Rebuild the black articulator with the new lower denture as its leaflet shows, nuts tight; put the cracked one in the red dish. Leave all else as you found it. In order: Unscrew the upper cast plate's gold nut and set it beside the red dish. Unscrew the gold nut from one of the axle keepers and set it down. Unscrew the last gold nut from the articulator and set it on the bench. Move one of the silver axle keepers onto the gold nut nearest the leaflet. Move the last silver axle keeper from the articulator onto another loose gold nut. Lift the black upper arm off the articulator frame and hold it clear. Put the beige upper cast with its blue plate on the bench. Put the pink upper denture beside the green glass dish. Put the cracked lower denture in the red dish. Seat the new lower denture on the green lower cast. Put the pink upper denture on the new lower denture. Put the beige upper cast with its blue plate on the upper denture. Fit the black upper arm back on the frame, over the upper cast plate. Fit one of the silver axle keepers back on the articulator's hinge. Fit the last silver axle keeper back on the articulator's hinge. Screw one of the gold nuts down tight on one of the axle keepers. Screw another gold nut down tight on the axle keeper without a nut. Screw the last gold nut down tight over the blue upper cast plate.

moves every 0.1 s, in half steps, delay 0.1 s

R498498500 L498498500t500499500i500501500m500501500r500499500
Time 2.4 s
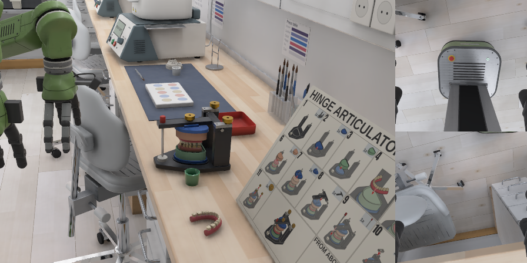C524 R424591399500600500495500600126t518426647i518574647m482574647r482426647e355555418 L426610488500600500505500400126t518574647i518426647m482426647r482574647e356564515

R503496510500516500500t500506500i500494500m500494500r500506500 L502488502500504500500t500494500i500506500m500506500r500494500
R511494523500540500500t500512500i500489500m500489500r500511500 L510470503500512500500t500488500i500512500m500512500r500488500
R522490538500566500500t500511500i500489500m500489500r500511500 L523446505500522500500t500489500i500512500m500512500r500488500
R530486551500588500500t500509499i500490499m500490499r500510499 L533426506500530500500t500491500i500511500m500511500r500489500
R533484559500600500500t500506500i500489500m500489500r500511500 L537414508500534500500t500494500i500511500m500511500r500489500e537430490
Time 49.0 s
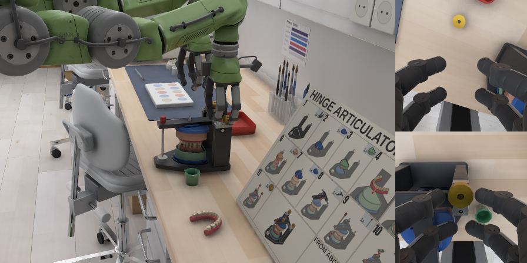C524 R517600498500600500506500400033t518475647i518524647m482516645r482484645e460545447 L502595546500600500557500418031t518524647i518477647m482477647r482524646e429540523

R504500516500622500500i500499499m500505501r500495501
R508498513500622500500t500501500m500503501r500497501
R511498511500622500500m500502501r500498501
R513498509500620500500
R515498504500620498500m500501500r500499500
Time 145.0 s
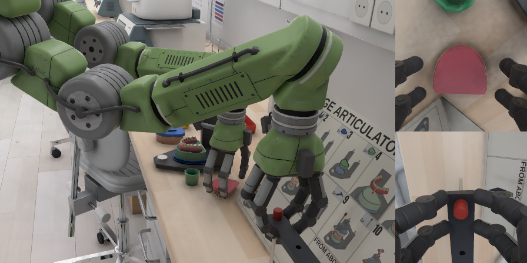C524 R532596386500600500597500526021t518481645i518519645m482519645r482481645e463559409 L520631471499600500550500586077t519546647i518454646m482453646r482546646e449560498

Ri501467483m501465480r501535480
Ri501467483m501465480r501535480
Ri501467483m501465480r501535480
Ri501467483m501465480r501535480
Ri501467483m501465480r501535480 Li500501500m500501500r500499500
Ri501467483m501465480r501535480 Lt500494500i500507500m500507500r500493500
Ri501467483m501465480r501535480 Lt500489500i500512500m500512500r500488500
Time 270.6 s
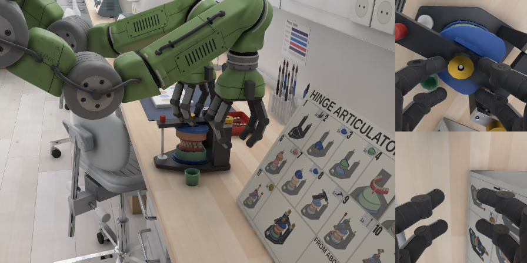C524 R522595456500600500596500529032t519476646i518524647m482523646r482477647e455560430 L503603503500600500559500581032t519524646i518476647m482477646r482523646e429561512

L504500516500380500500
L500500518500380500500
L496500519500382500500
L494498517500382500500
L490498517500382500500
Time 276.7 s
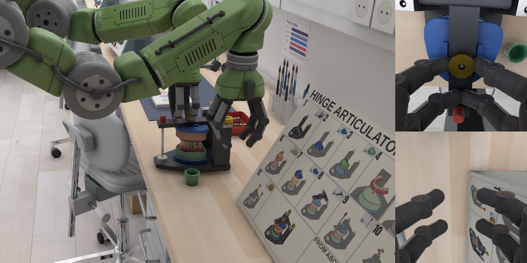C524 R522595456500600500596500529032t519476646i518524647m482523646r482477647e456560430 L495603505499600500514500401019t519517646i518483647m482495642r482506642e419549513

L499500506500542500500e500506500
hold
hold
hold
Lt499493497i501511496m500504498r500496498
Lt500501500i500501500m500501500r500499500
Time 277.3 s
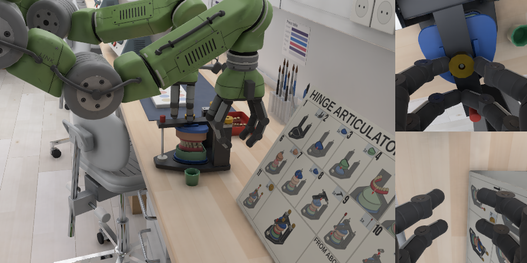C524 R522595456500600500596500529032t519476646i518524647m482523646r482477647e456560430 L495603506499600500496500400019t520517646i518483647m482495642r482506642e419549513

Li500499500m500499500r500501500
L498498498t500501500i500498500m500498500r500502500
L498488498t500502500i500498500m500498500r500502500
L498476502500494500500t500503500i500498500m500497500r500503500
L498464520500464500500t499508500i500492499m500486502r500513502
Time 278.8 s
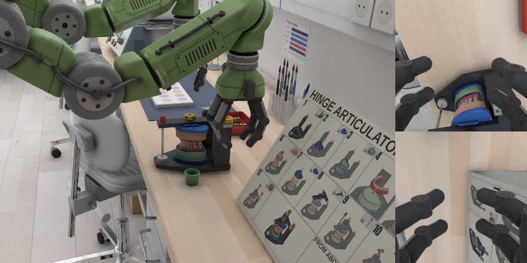C524 R522595457500600500596500529032t519476646i518524647m482523646r482477647e455560430 L494595543500600499599500512060t519538646i518462647m482463647r482538647e423552521

L497498510
hold
hold
hold
hold
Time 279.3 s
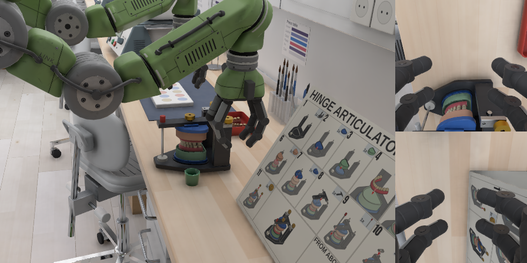C524 R522595456500600500596500529032t519476646i518524647m482523646r482477647e455560430 L494595544500600500598500519060t519538646i518462647m482462647r482538646e423553521

hold
hold
hold
hold
hold
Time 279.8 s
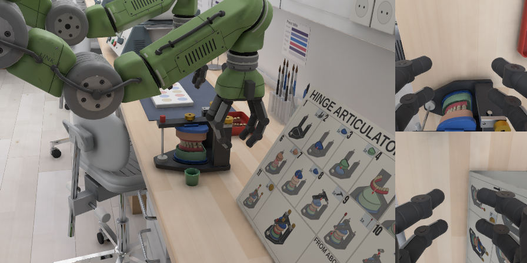C524 R522595457500600500596500529032t519476646i518524647m482523646r482477647e455560430 L494595545500600500598500519060t519538646i518462647m482462647r482538646e423553521

hold
hold
hold
hold
hold
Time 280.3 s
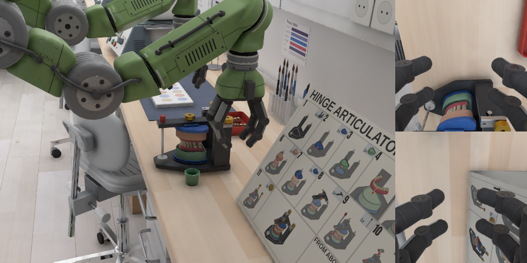C524 R522595457500600500596500529032t519476646i518524647m482523646r482477647e455560430 L494595544500600500598500519060t519538646i518462647m482462647r482538646e423553521

done
